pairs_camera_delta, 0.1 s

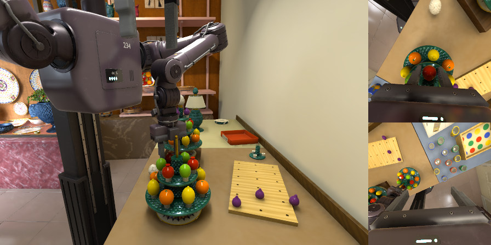R -48 -136 288, 2 97 25, -40 24 -88, 110. L -49 121 619, 2 97 25, 86 -15 50, 42. Base. Camera 1290, -2 -97 -25

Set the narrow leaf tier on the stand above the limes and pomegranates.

R: position x=+0 y=+0 z=+0 rotation rx=-0.1 ry=+0.0 rz=+0.0 | L: position x=+4 y=-29 z=-3 rotation rx=+0.3 ry=+0.5 rz=+0.2 | base forward=+0 left=+0 turn_left=+0.0
